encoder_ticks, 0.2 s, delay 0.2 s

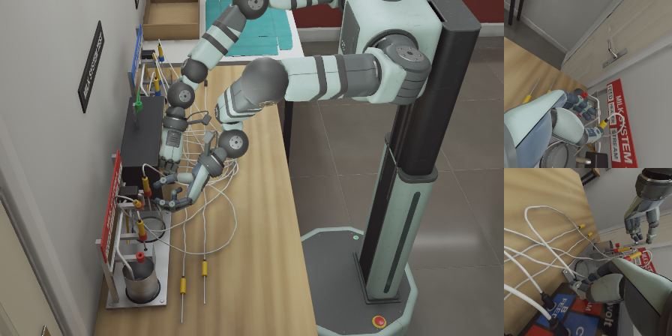R joints 96 -14 23 55 -12 -16 -80, 579 108 99, 33 0 -94, -1 100 0, 0, tips 31 33 103, 15 50 107, 5 37 54, -10 33 50. L joints 102 17 38 101 83 54 164, 579 293 210, 100 6 -5, 8 -82 57, 22, tips 13 -22 104, 20 -56 105, 5 -56 105, -9 -34 56. Torso joints 834. Base. Camera 437 1112 1039, -6 -73 -68, -100 7 1
3140,1892,2308,2671,1910,1862,1139,0,31,33,103,15,50,107,5,37,54,-10,33,50,3207,2240,2477,3192,2989,2662,3911,22,13,-22,104,20,-56,105,5,-56,105,-9,-34,56,834,0,0,2048

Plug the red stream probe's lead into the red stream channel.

3179,1899,2307,2752,1916,1923,1146,5,9,24,103,13,53,105,5,37,59,-9,34,56,3207,2239,2477,3190,2988,2661,3909,22,12,-22,104,20,-56,105,5,-56,105,-9,-34,55,834,0,0,2048
